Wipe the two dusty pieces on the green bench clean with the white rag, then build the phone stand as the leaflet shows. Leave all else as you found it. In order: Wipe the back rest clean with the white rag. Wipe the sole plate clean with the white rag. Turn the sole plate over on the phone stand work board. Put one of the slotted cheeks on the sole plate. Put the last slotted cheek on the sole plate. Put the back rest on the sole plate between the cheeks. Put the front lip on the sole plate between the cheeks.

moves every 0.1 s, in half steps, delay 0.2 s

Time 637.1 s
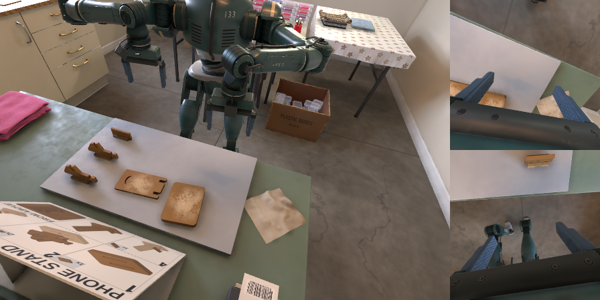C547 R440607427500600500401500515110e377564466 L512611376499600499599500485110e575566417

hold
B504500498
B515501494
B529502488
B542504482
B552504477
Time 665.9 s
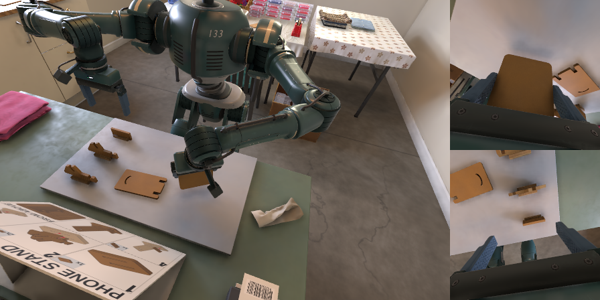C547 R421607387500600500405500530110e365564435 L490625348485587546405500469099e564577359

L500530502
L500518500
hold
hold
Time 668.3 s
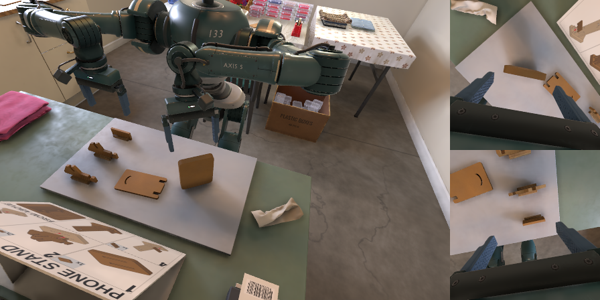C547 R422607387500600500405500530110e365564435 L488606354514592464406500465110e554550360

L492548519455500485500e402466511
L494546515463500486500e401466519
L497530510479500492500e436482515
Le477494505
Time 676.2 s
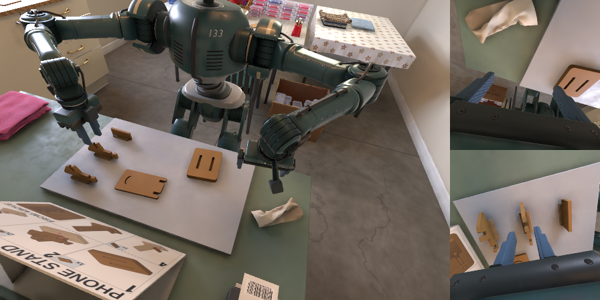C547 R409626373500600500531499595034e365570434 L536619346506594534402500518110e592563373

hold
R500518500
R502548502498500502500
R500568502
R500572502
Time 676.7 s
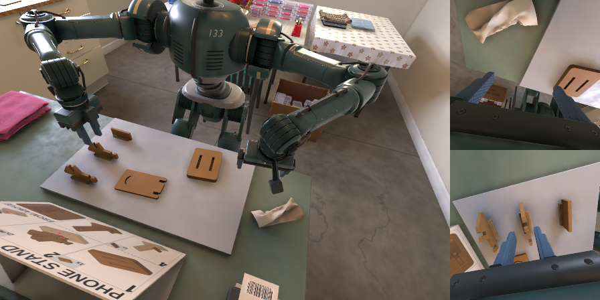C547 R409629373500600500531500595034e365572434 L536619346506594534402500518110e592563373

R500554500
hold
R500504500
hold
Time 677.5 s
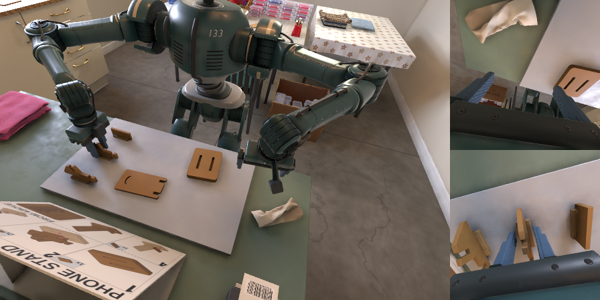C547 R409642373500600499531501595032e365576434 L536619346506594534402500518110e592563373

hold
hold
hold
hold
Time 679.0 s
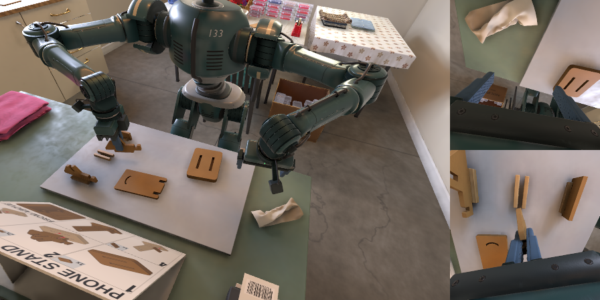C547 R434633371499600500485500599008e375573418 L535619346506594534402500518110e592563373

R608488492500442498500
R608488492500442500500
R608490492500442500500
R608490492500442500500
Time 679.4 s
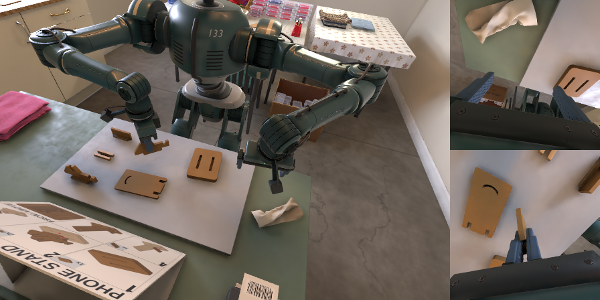C547 R457630370500600500445500583008e390572404 L535619346506594534402500518110e592563373

R608490490500442498500
R610490490500442498500
R610490492498442498500
R606492492498444500500
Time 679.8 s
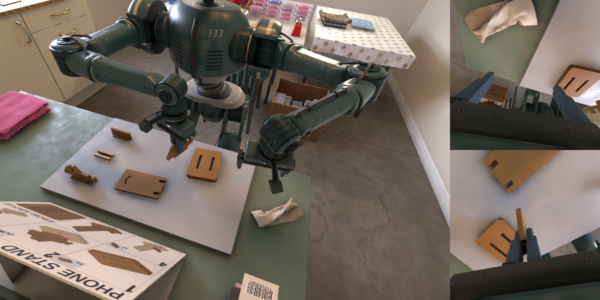C547 R481628368500600501415499552008e410571394 L535619346506594534402500518110e592563373

R585506494500454500500
R561520495500466500500
R530518497498482498500
hold
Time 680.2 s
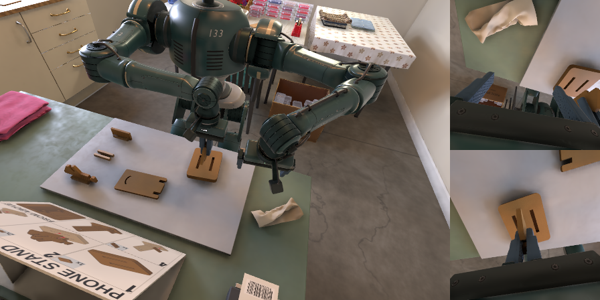C547 R500629366499600501402499520008e428572390 L536619346506594534402500518110e592563373

hold
hold
R505520494500500496500
R509538491499500492500
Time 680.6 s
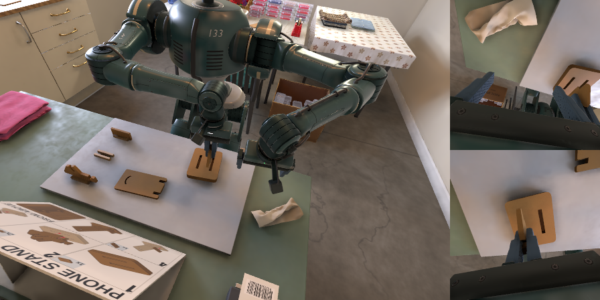C547 R501630366500600500401500517008e429573390 L535619346506594534402500518110e592563373

R507538493499500492500
R502526496499500494500
R500516500498500496500
R498510500
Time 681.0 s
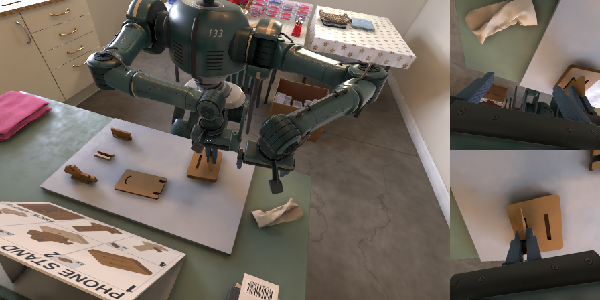C547 R502637365505600500402505517008e428577391 L535619346506594534402500518110e592563373

R498506500
R494506501
R492506501
R492506501
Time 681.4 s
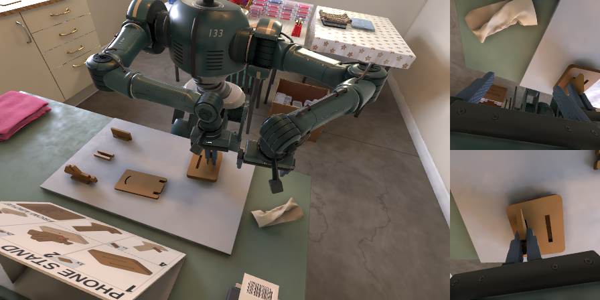C547 R502638365507600499402507517008e427578391 L535619346506594534402500518110e592563373

R492506501
R494502501
R496500502502500504500
R498502500501500508500
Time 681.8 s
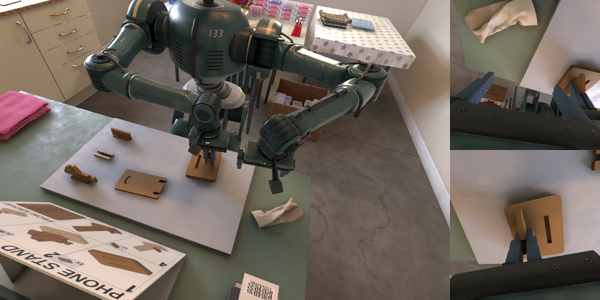C547 R501639365506600499402506517008e426578391 L535619346506594534402500518110e592563373

R502504500501500508500
R504506500501500508500
R502508498
R502508498
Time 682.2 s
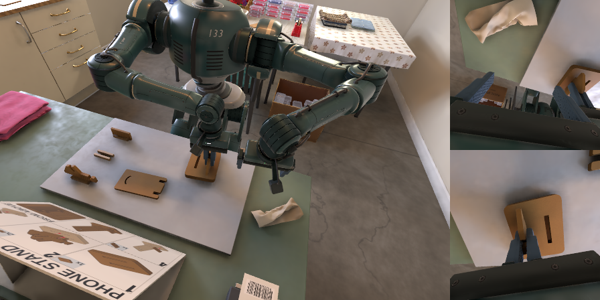C547 R500640365500600500401500517008e429577390 L535619346506594534402500518110e592563373

R502510500500500500500
R502510500
hold
hold
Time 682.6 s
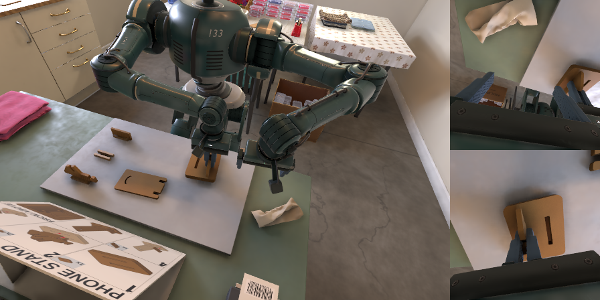C547 R501641365499600500401499517008e430578390 L535618346506594534402500518110e592563373

R500508500500500500526
hold
R502504500
R500492500
R500470500
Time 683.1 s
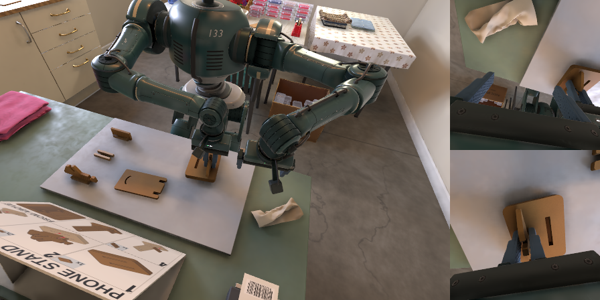C547 R501642365499600500401499517025e430578390 L535619346506594534402500518110e592563373

R496448500500502500500
R484430498500508500500
R464426496500516500500
R431440488500534500500
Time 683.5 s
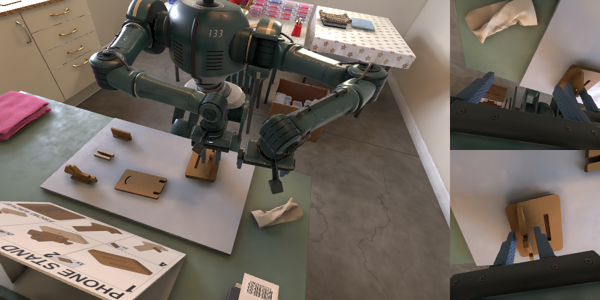C547 R500634365499600500402499518034e428573390 L535619346506594534402500518110e592563373

R401460485500550500500
R387474481500556500500
R385482481500556500500
R385490481502556500500
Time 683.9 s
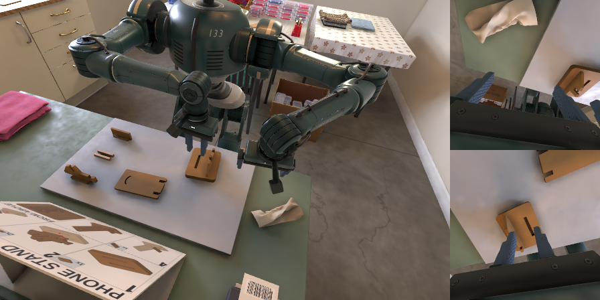C547 R484622363500600500411500545034e412568394 L535619346506594534402500518110e592563373

R385496481502556500500
R385500481500556500500
R385500483500558500500
R385500483500558500500
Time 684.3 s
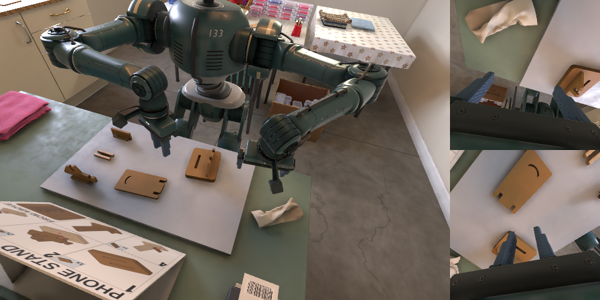C547 R459620358500600500437500578034e394568402 L535619346506594534402500518110e592563373

R385502481500556500500
R386506479500556500500
R386508479500556500500
R385516481500556502500
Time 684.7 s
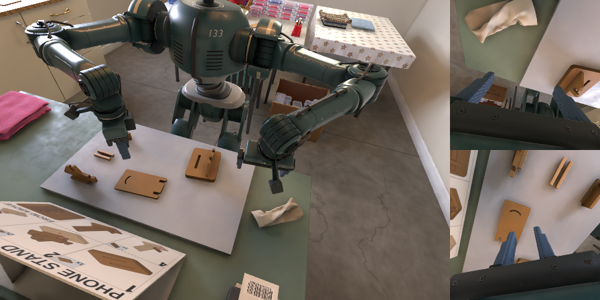C547 R434621354501600500475500597034e381568411 L535619346506594534402500518110e592563373

R387522481500556502500
R399524483500550500500
R417520487500540500500
R453512493500522500500
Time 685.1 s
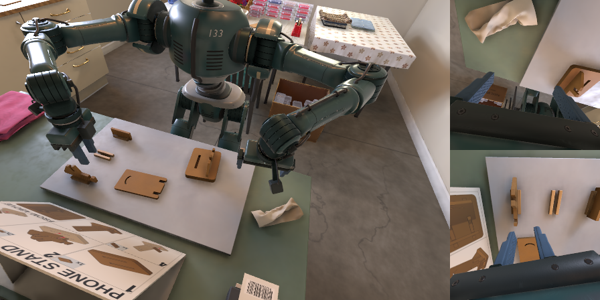C547 R410624350500600500517500599034e375571418 L535619346506594534402500518110e592563373

hold
hold
R502500500500500502500
R500500500
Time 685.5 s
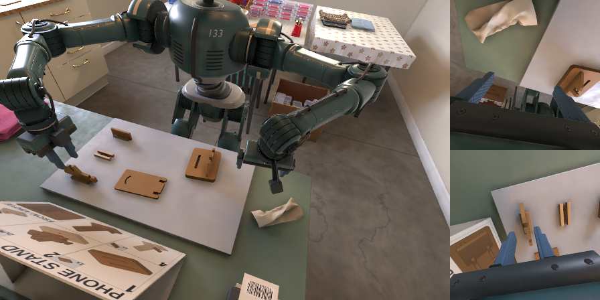C547 R401627349501600500530500595034e374571420 L535619346506594534402500518110e592563373

hold
R500506500
R502532500
R504560502
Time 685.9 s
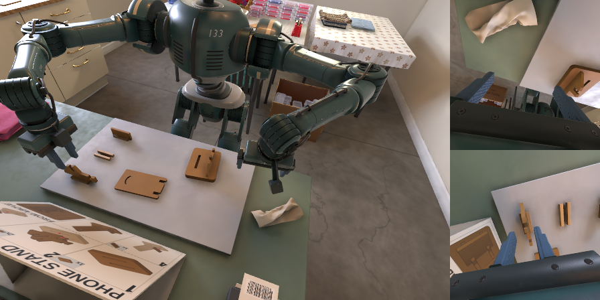C547 R401627349500600500530500595034e374572420 L535619346506594534402500518110e592563373

R502570502e502526498
R500564500e502522500
R500538500e502514498
R500514500e500502500
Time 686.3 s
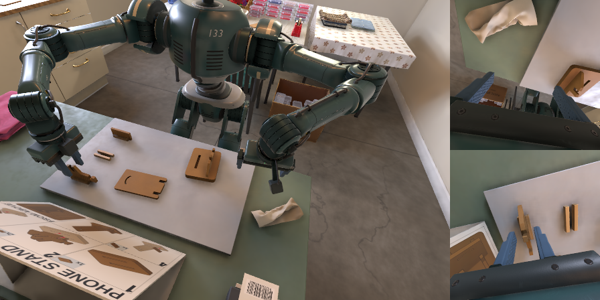C547 R401639349500600500530500595034e374577419 L535618346506594534402500518110e592562373

Re500498500
hold
hold
R500500500500500500466
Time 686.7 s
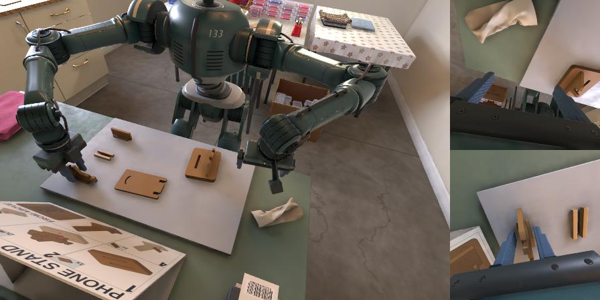C547 R402642349500600500530500595034e374577419 L535618346506594534402500518110e592562373

hold
hold
hold
hold
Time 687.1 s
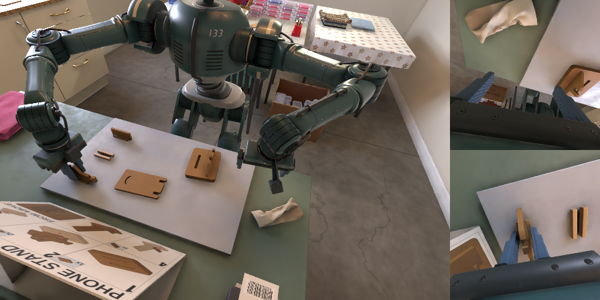C547 R402642349500600500530500595014e374577419 L535619346506594534402500518110e592563373

hold
hold
hold
R516474504500492500500
R535452508500482500500
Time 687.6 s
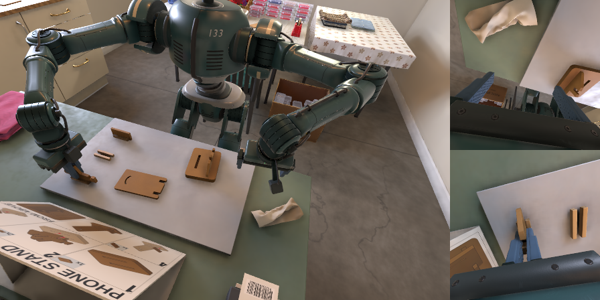C547 R402642349500600500530500595008e374577419 L535619346506594534402500518110e592563373

R567458516500464500500
R591478518500450500500
R602490520500442500500
R604492522502442500500
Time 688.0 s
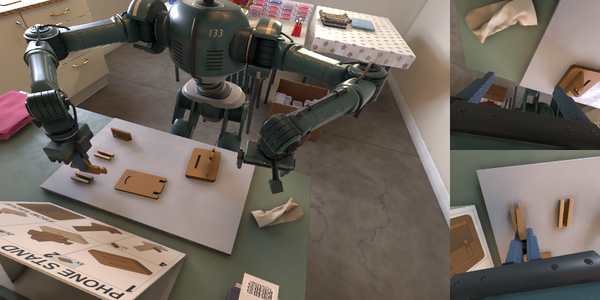C547 R414634352500600499506501600008e376574417 L535619346506594534402500518110e592563373

R604492522502442500500
R604490522500442498500
R604492522500442498500
R604492522500442500500
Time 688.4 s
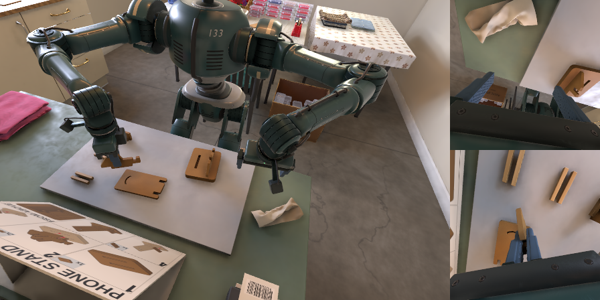C547 R437632356500600500463500593008e383574410 L535619346506594534402500518110e592563373

R604492520500442500500
R604490520500442500500
R604490522500442500500e567492461
R604492522500442498500e571490464
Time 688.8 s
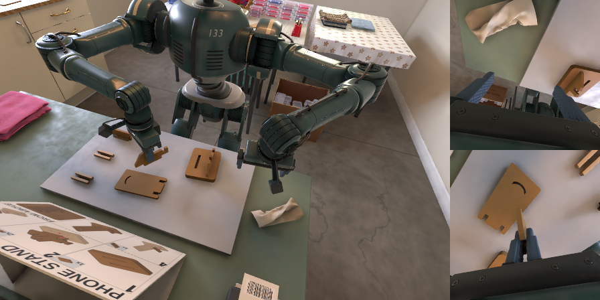C547 R460631361500600500427500569008e395573401 L535619346506594534402500518110e592563373

R602492520500442498500
R600494519500446500500
R583508515500456500500
R559522511500468500500
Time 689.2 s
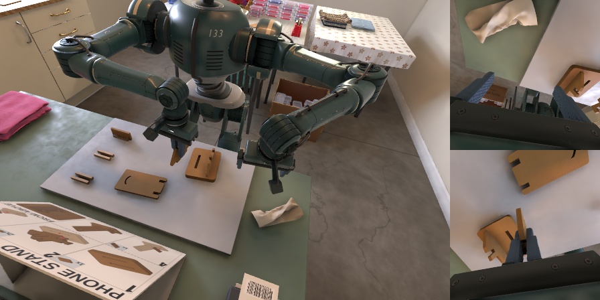C547 R482629365500600500405500532008e412571394 L535619346506594534402500518110e592563373

R530520505500482498500
R510508503
hold
hold
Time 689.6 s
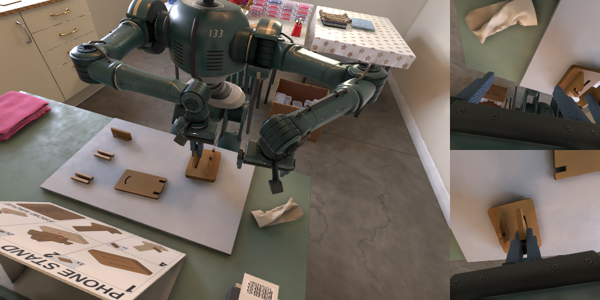C547 R490632367500600501401500517008e418573392 L535619346506594534402500518110e592563373

R496510500501500506500
R494522499501500510500
R496526500501500510500
R498522500501500508500
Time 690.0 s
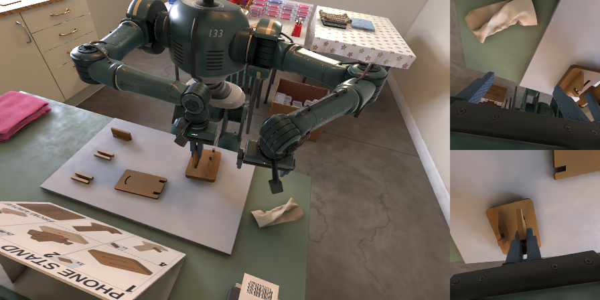C547 R489634367497600501402497517008e420574392 L535619346506594534402500518110e592563373

R500516500
R502510500
R502506500
R504506498
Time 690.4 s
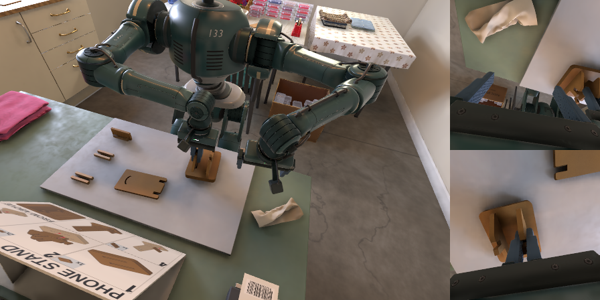C547 R489638367493600502402493517008e422575391 L535619346506594534402500518110e592563373

R506506499
R508506499
R508506499
hold
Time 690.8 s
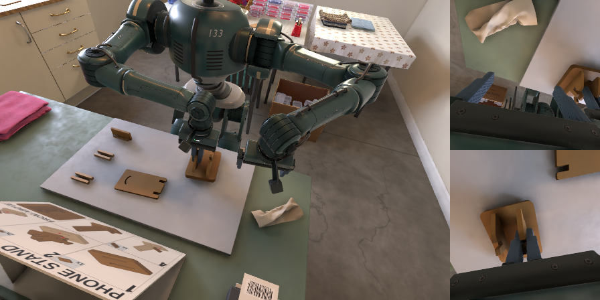C547 R490638367493600502402492517008e423575391 L535619346506594534402500518110e592563373

R502500500498502496500
R502500500499502494500
R498502500499500492500
R498506500499500492500
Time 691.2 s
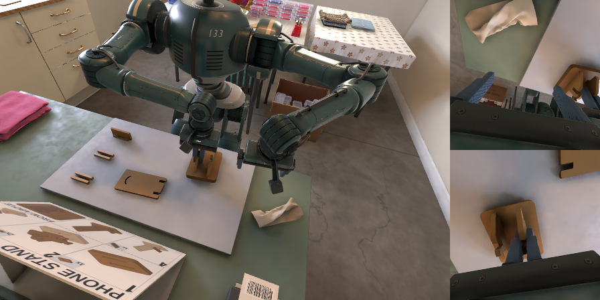C547 R491639367495600501402495518008e422576391 L535619346506594534402500518110e592563373

R498508500499500494500
R498510500
R498510500
R500510500
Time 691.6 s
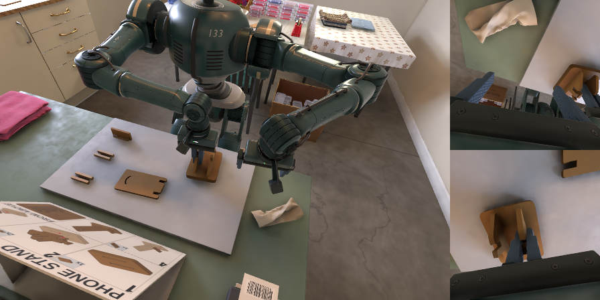C547 R491640367500600500402500518008e420577392 L535619346506594534402500518110e592563373

hold
hold
R500506500500500500526
hold
R500504500
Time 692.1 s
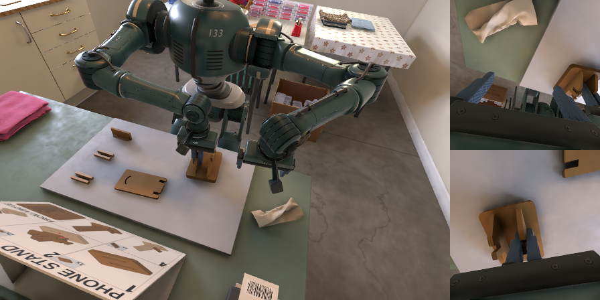C547 R491641367500600501402500518008e420578392 L535619346506594534402500518110e592563373

R500494500
R500470502
R498444500
R490426497504510500500
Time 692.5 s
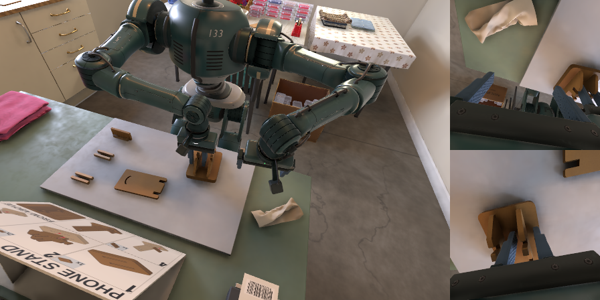C547 R490640367500600501402500518034e419577392 L535619346506594534402500518110e592563373

R481424494510520499500
R469440488517534494500
R457462485521546490500
R454476483523552489500
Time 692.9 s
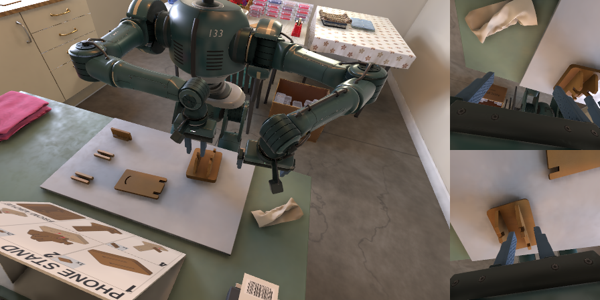C547 R488625366501600505404499527034e416570392 L535619346506594534402500518110e592563373

R456484481522554486500
R456490479522552486500
R456494479520552484500
R458498479516552482500
